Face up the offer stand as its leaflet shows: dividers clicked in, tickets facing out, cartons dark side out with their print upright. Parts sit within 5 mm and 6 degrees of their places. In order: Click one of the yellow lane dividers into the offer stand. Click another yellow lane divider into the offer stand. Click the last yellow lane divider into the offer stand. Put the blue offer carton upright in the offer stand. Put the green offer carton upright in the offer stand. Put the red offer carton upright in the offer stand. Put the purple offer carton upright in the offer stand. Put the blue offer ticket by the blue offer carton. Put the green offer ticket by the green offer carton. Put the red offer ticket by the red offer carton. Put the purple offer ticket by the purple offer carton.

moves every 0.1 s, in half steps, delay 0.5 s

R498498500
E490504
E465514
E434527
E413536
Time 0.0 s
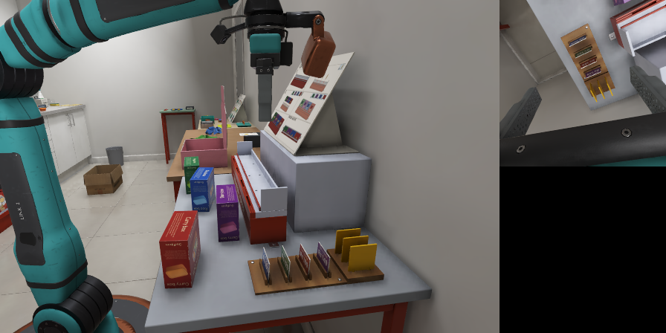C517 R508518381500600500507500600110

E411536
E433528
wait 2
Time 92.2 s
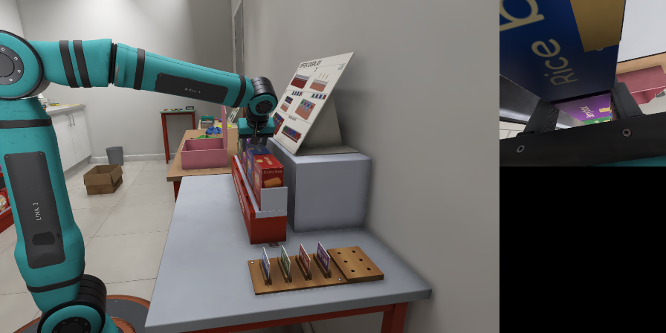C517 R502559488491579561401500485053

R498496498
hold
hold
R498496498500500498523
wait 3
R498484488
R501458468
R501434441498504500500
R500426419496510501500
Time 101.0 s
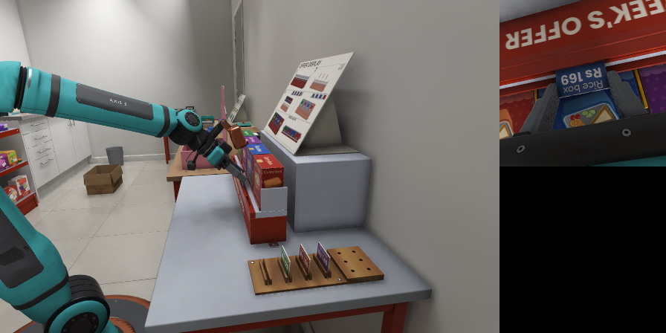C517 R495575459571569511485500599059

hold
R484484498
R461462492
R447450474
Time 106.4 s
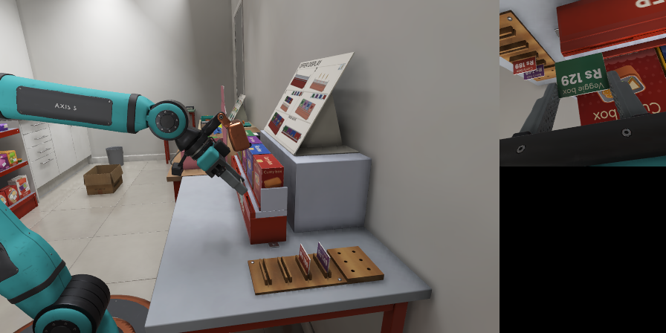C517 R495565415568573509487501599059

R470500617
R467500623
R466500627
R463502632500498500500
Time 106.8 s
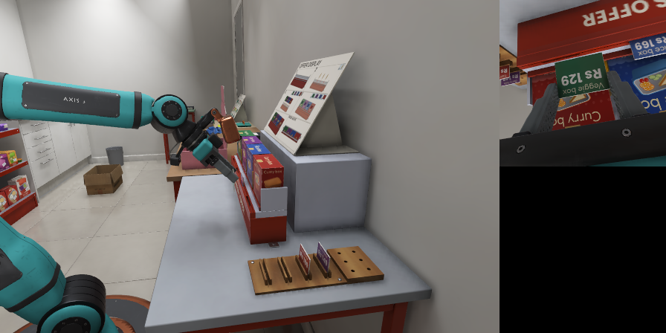C517 R489564434568573509486500599059

R463502638
R464502642
R469502645
R475502644500498500500
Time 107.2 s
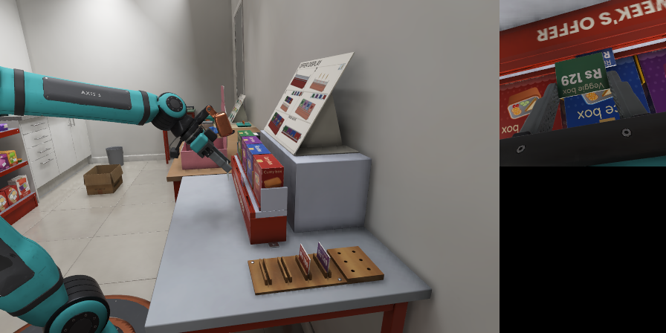C517 R483564458569572510486500599059

R483502645
R499500645
R518502642502500498500
R535508631
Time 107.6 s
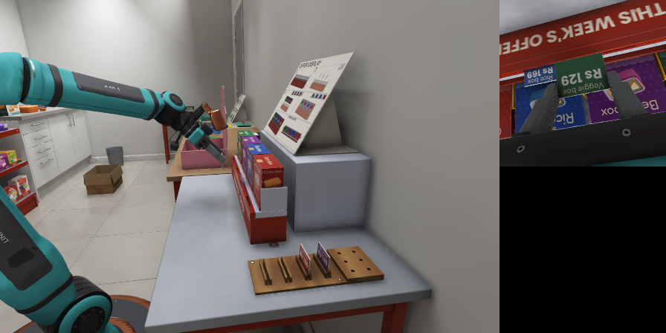C517 R477564480569572510486500599059

R544518614
R543524583
R533524551
R519516523
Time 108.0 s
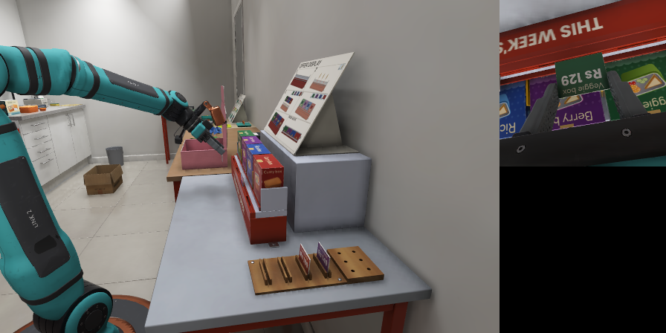C517 R476564509569571510486500599059

hold
R500500500
hold
hold
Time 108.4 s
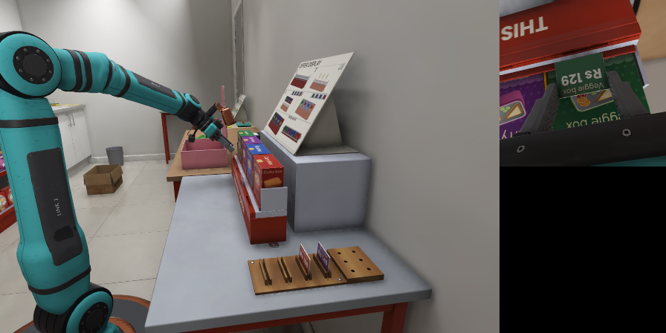C517 R483567526570571510486500599059

hold
hold
hold
R499496496
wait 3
R496504497500500498500
R494512497
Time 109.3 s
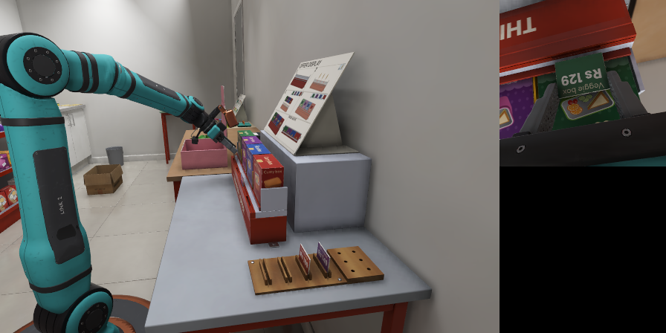C517 R485569528570571510486500599059

R494520497
R496522499
R498520500
R498516500
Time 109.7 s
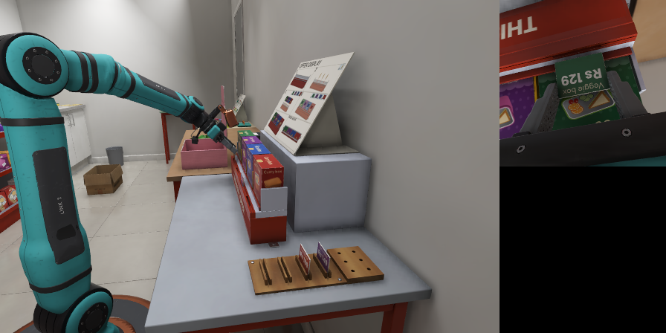C517 R485569527570571510486500599059

R498508498
hold
hold
hold
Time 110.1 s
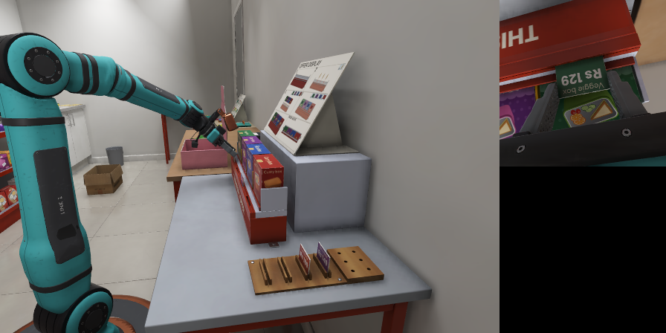C517 R484573527570570511486500599059

R498498498500500498514
hold
hold
R498496500500500500500
R484484496
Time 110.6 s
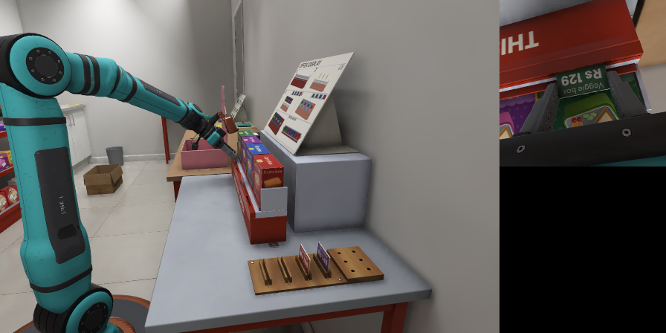C517 R484575527570570511486500599059

R461462492
R437448473500500502500
R423452446497500508500
R421470416492498513500
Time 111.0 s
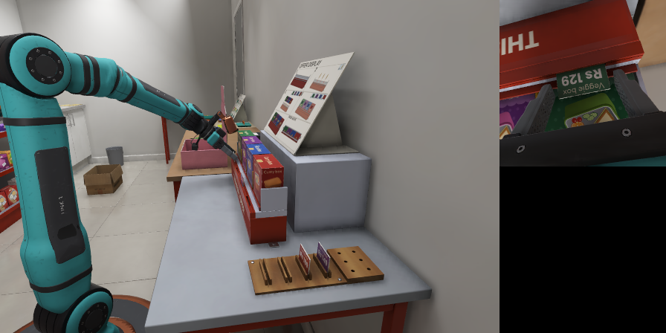C517 R484575527571570511485500599073

R421486393491498517500
R427496378491498519500
R436500368491498519500
R453502361493498519503
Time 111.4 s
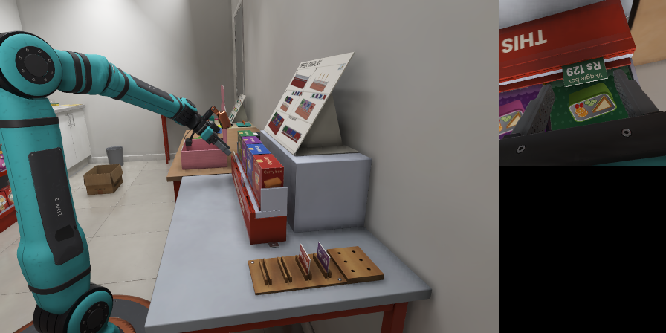C517 R477569525570570510486500599073

R471502357495498519500
R492502357497498518500
R509500359499496516500
R523500366500496512500
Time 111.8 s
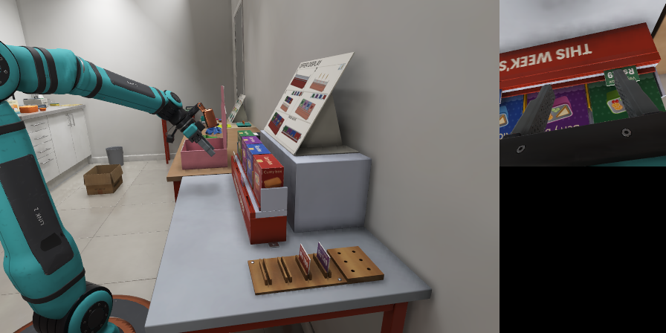C517 R462566502562578507484504599073

R529500373502498509500
R532500382503498507500
R533498388
R533498394502500502500
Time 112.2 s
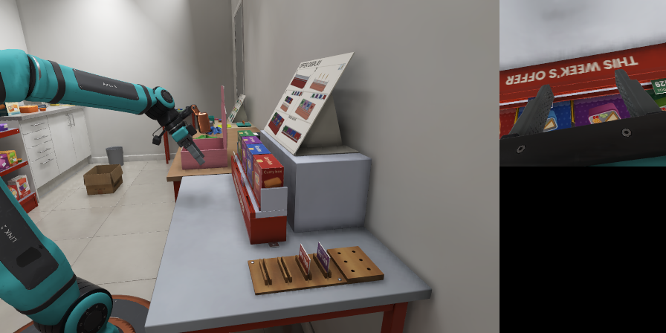C517 R460567477553585507481504598076

R532498399502500500500
R532498402502500498500
R531498404503500497500
R531498406
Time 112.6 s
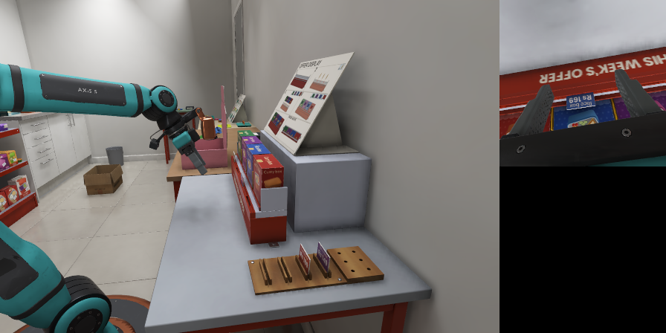C517 R465567454548587510479500598076

R533498407503502495500
R537500408503502495500
R541504407502502492500
R551508407502502492503
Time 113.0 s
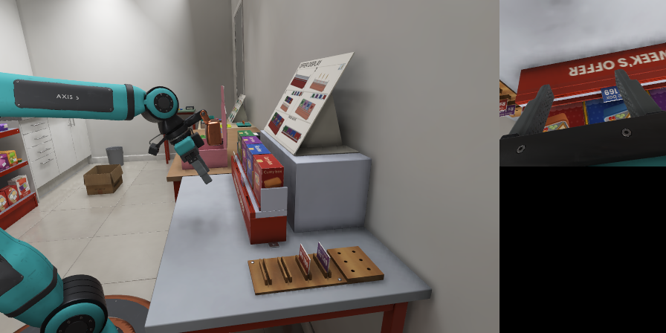C517 R471567436547587512478498598076

R562514405500504490500
R575518404500506490500
R589526403498506489500
R600532404498506489500
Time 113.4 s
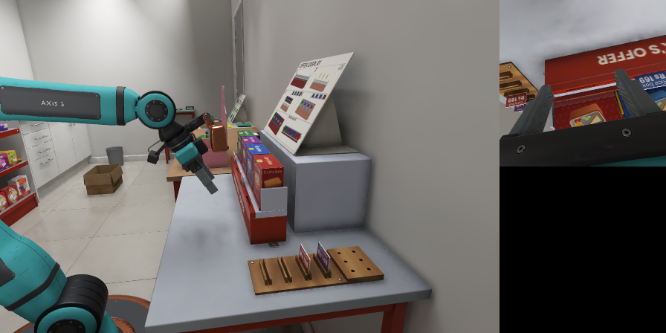C517 R476567421549586515478496598076

R610538410498506487500
R612540416496506487500
R610542423496506487500
R602540431496506489500
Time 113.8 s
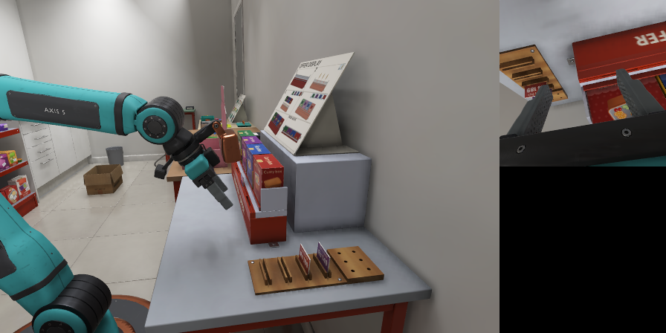C517 R488570404554583515480496598079

R580532447497506491500
R557520463497504493500
R529508480
hold
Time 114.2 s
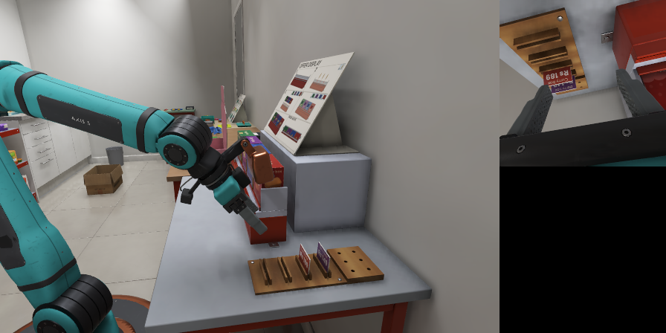C517 R510578387561578512483498599079

hold
hold
hold
hold
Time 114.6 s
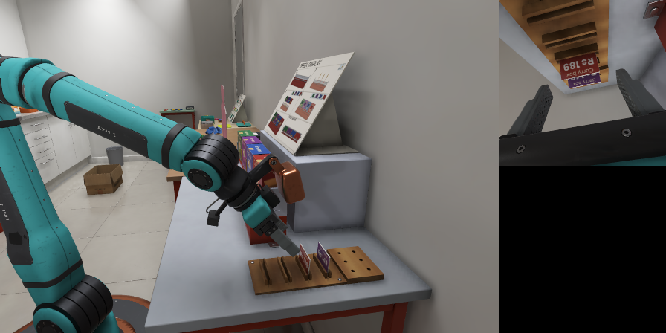C517 R521582379564576510485500599079

R498500502
hold
R500498502
hold
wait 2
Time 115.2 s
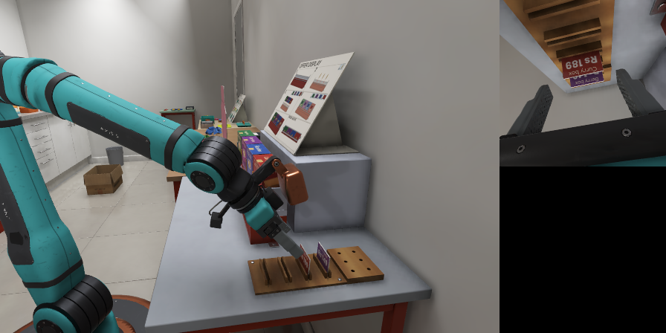C517 R522583379565576509485500599079

R514518502
R530536504
R538546506
R532536505
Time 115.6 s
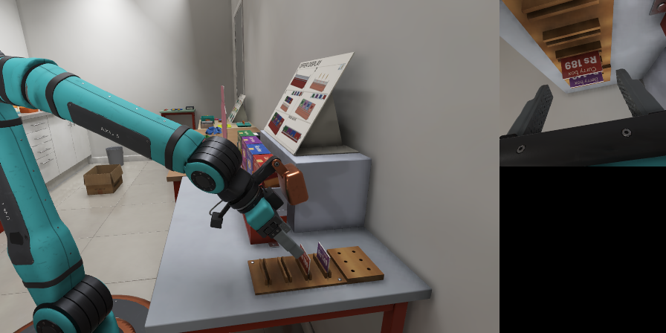C517 R522583379565576509485500599079

R520522503
R512512502500500500476
hold
hold
hold
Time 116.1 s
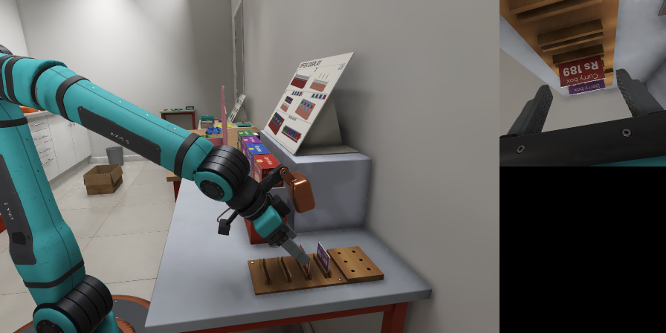C517 R527589380565576509485500599079

R498494502
R500466502500500498494
R499432504
R484406512
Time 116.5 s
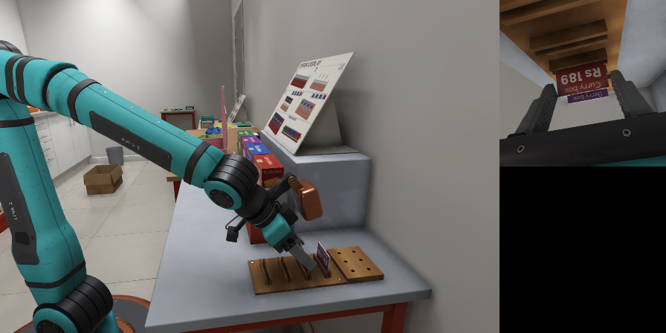C517 R530592380565576509485500599059

R460400524
R429406540500500498500
R408418551501500496500
R396428562
